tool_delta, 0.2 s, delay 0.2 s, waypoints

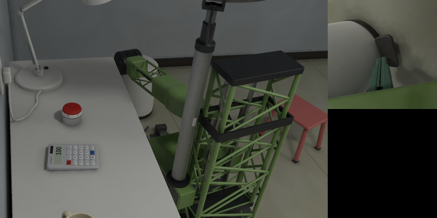R -118 1586 2170, 40 84 37, -71 53 -46, 0. Base. Camera 1650, 7 58 81, 99 -12 0

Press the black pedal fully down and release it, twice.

R501516527500500500501 B500500500
